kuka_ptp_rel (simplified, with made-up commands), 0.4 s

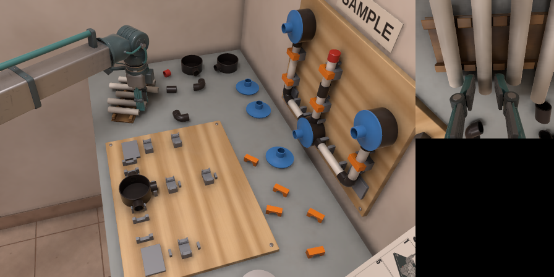R joints -35 85 187 197 0 -85 59, 742 478 882, 0 0 -100, 41 91 0, 28. Torso joints 696. Base. Camera 682 -455 1662, 20 66 -72, 96 -28 1

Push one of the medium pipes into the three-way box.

GRIP(7.1)
